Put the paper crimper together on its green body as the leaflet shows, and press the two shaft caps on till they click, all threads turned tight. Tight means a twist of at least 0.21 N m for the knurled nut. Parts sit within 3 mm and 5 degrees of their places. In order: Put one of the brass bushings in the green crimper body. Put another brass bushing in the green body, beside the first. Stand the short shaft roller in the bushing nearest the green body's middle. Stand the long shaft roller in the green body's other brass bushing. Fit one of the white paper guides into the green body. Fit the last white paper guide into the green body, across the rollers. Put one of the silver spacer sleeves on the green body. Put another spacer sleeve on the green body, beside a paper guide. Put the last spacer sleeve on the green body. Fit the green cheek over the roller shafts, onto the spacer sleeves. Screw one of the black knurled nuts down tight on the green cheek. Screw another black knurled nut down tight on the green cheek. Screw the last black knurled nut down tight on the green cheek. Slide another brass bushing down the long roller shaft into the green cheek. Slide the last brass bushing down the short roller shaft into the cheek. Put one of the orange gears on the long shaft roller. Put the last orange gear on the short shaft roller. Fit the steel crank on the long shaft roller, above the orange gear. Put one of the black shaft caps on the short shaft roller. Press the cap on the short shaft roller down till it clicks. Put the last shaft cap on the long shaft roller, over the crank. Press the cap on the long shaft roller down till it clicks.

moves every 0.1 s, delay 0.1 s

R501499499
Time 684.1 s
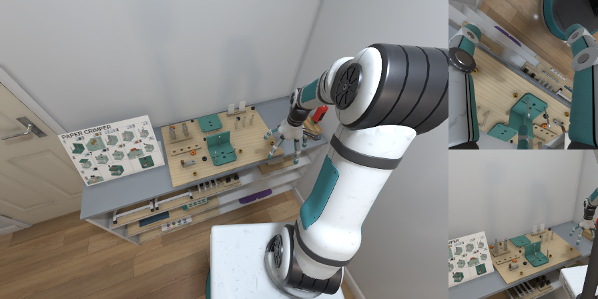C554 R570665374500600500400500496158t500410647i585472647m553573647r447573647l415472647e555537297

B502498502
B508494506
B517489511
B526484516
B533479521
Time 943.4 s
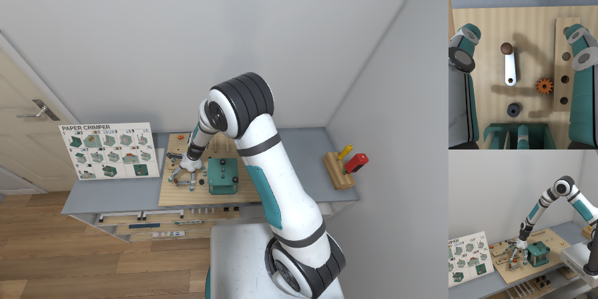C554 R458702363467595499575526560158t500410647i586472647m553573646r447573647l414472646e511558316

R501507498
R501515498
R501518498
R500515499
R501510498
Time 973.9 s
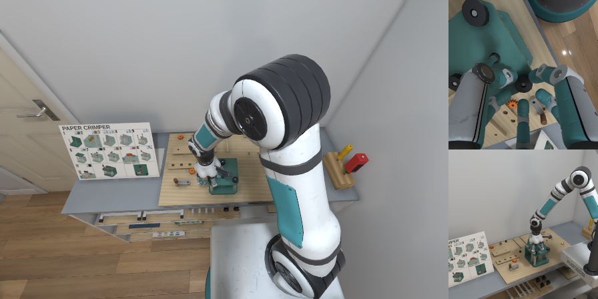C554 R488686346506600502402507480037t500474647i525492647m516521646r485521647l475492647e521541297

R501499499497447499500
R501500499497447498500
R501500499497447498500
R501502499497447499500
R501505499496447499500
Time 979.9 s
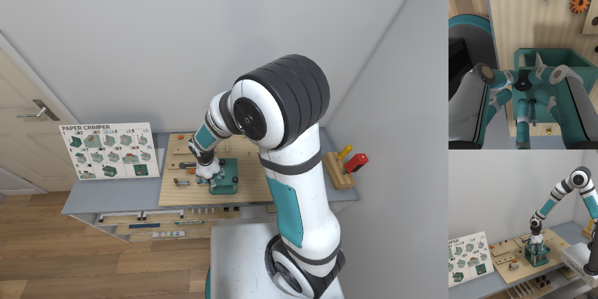C554 R488686346506600503572494569035t500474646i524492646m515521646r484520647l476492646e521541297

R501499499496447498500i501500500
R501500499497447499500
R501499499497447499500
R501499499496447499500
R501499499496447499500
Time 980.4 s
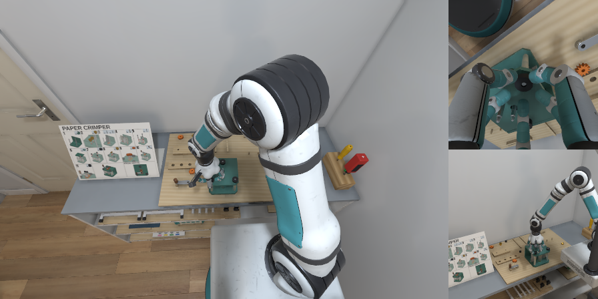C554 R488686346507600502472500596037t500474647i525492646m515521646r485521647l475492646e521541297

R501499500497447499500
R501499499497447499500
R501499499497447499500
R501499499497447498500
R501499499497447498500
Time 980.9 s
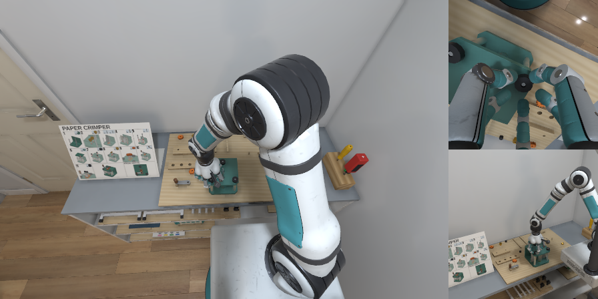C554 R488686346506600503408505538037t500474647i525492646m515521646r485521647l475492646e521541297

R501499499496447499500
R501499499496447499500
R501499499497447499500
R501499499497447499500
R501499499497447498500
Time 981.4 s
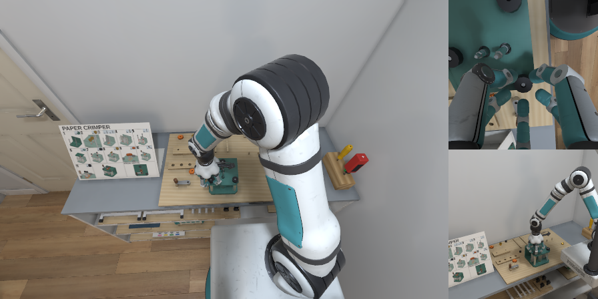C554 R488686346506600502418507443037t500474647i525492646m515521646r485521647l475492646e521541297

R501500500497447498500
R501503499496447499500
R501505499496447499500
R501506499497447499500
R501506499497447499500
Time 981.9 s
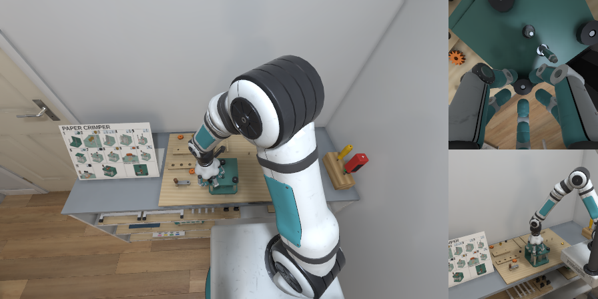C554 R488688346507600502503502400037t500474647i525492646m515521646r485521647l475492646e520542298

R502505499497457499500
R501502499499478500500
R501499499500494500500
hold
hold
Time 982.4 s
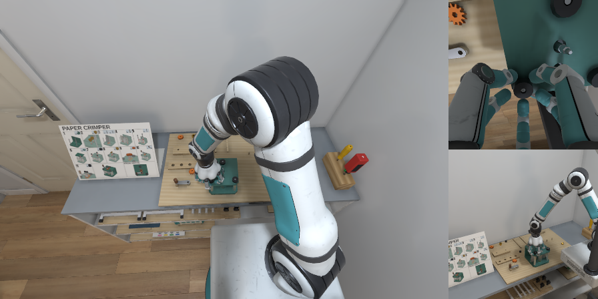C554 R488690346507600502550499413037t500474647i525492646m515521646r485521647l475492646e519543300

R501500499500503501500t500503500i497501500m498498500r502497500l503501500
R501500499500506501500t500505500i496501500m497496500r503496500l504502500
R502499499501510500500t500505500i496501500r503496500l505502500
R501499500501515500500t500505500i495501500m497496500r503495500l505502500
R501499499502530501500t500505500i495501500m497496500r503496500l505501500
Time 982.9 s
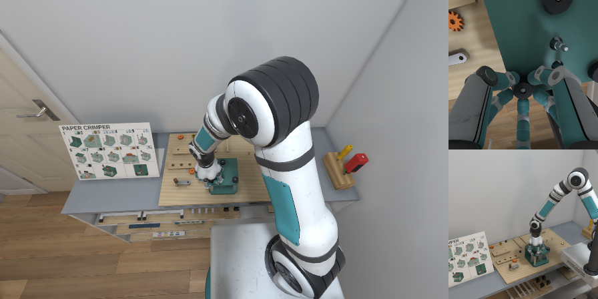C554 R488690346507600502540500408028t500478647i522493647m513518647r487518647l479493647e519543300

R501499499503545501500t500500499i495501500r501499500l504501500
R501499499504551501500t500505497i494503496m495494496r505492495l508502496
R501499499504552501500t500512494i485506491m490487491r510485490l516505490
R501499499504553502500t500517491i478508485m485481485r514479484l524507484
R501499499503553502500i479508486m486482486
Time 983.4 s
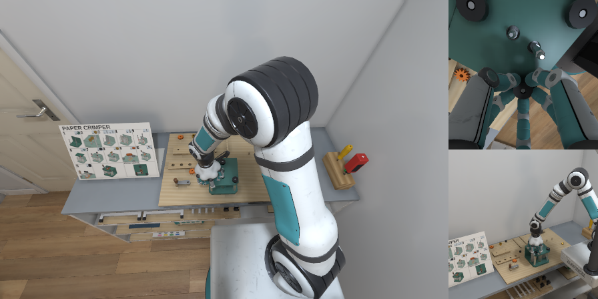C554 R488690346507600503458505410023t500481646i518493646m512515646r489516647l482494647e519543300

R501498499503552501500m486483486
R501498499504552501500i480508487
R501498499504553501500
R501498499504553502500
R501498500504553502500
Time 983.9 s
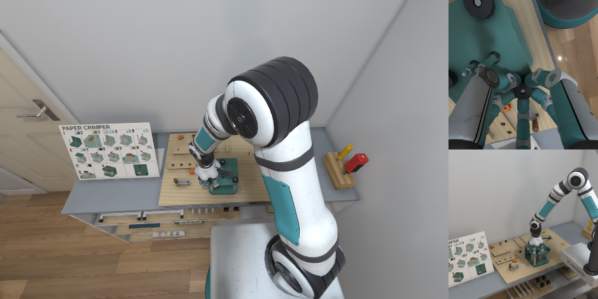C554 R488690346507600502401507486022t500481646i517493645m511515645r489515646l482494646e519543300

R501498499503553501500
R501498499503553501500
R501498499504552501500t500516491i481508488m486484488
R501498499504552501500
R501498499504553501500
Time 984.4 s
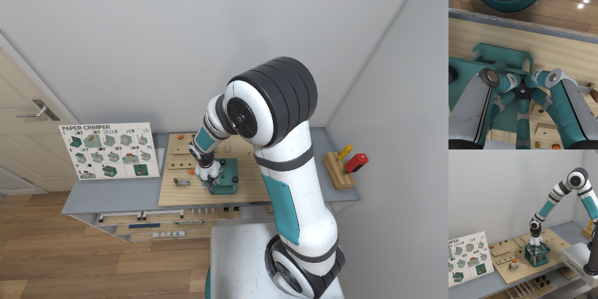C554 R488690346507600502433503574022t500481646i517494645m511515645r489516646l481494647e519543300

R501498499504553501500
R501498499504553501500
R502498499504553501500i482508489r513479484l524507484
R502498499504552501500
R501498499504552501500
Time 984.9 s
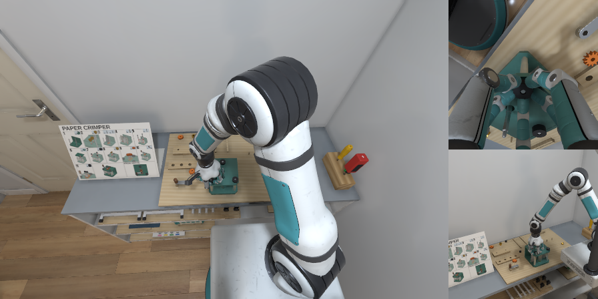C554 R488690346506600502525497597022t500482646i517495645m511516646r488516647l482494647e519543300

R502498499504553501500
R502498499504553501500
R501498499504553501500
R501498499504553500500t500514492i482507489m485483486r514478484
R502498499503553500500
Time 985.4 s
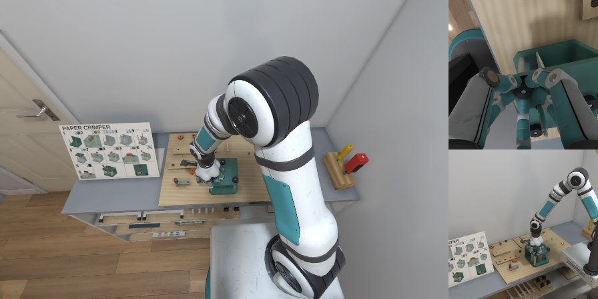C554 R488690346506600502594494532022t500482645i517494645m512515646r489516647l482496646e519543300

R502498499503553501500
R501498500504553501500i483511488m481485485r510477484l523502485
R501498500503543501500i483514489r508476485l523500486
R501497499502523500500i486517490m478489487r505474485l525495486
Ri487519490r504473485l526492486
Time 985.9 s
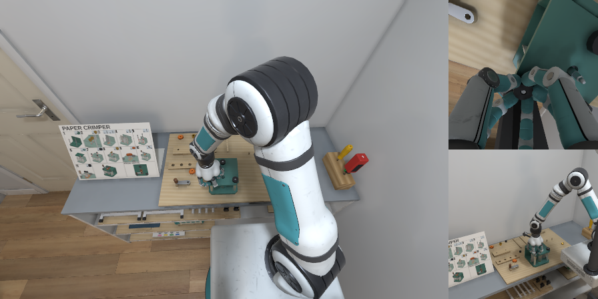C554 R488691346506600502586496449022t500482645i515489645m515512645r494518646l481501645e519543300

R501497499500502500500m477490487r503472484l526491486
Ri487520489l526490485
Rm476491486r502472484l527489485
Rt500509496i491509494m487494493r502484492l516495493
Rt500501499i498499499m500499499r501499499l502501499
